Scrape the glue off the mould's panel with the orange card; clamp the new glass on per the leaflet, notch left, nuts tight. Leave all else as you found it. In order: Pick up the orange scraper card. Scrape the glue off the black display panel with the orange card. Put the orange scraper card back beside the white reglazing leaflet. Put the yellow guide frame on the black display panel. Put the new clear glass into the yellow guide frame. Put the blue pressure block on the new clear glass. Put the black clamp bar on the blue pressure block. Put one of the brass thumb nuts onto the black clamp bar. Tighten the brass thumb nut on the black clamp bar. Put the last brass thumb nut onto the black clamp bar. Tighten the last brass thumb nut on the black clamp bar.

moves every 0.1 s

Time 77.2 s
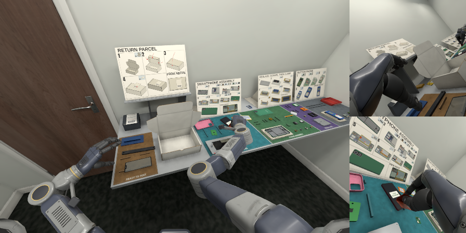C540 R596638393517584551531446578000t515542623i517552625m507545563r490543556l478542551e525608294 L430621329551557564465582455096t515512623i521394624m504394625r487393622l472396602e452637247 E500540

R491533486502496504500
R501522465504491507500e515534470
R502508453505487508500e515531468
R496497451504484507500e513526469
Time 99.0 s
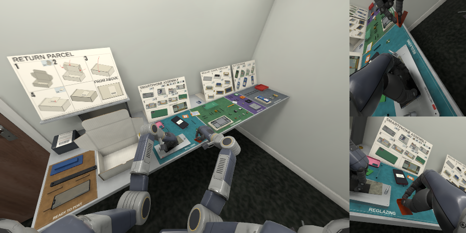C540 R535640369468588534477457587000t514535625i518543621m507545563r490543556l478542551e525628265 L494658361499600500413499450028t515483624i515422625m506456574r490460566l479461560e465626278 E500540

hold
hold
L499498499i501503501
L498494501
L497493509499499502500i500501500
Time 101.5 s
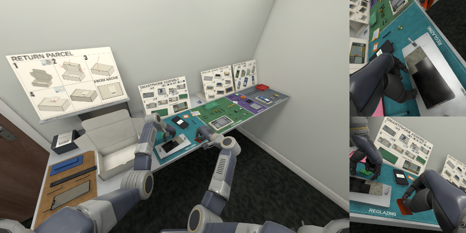C540 R535640368468588534476458587000t514535625i518543621m507545563r490543556l478542551e526628263 L491658378490599496421489440030t515483624i513420625m506456574r490460566l479461560e467614290 E500540

Li505507500
Li505507500
Li505508500
L511499489
L508499493i506509500
L504499498
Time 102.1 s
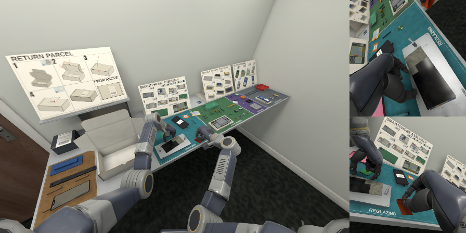C540 R535640368468588534477458587000t514535625i518543621m507545563r490543556l478542551e525628263 L491658379490599495421489440028t515483624i514422625m506457574r490460566l479461560e467614291 E500540

L501499501i506509499
L499498502
L498496499
L498495496i502504500
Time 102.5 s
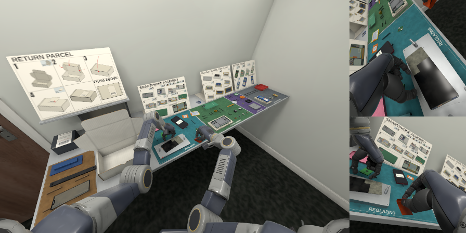C540 R535640369468588534477457587000t514535625i518543621m507545563r490543556l478542551e525628265 L490657380491599494419489442025t515483624i519430625m506456574r490460566l479461560e465611295 E500540

L495496494i497496501
L493499490i496494501
L494501490i497495500
L495502493
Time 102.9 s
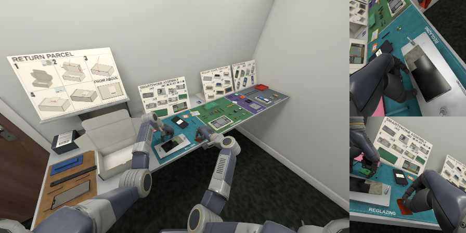C540 R535640369468588534477457587000t514535625i518543621m507545563r490543556l478542551e525628265 L487657377491599494419489443027t515483624i515424625m506456574r490460566l479461560e465614293 E500540

L497503496
L499502498
L500501499
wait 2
L500500498
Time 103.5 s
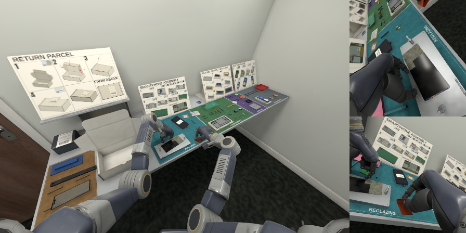C540 R535640369468588534477457587000t514535625i518543621m507545563r490543556l478542551e525628265 L487658377491599494419490443027t515483624i515424625m506456574r490460566l479461560e465615292 E500540

L501500496i499499500
L502500495
L503500495
L503500495i500499501
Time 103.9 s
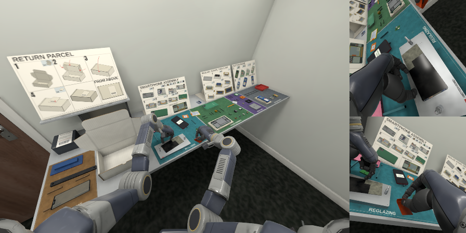C540 R535640369468588534477457587000t514535625i518543621m507545563r490543556l478542551e525628265 L488658376491599494419490443028t515483624i514423625m506456574r490460566l479461560e465616291 E500540

L503500495
L502500495
L502500496i501500500
L501501497
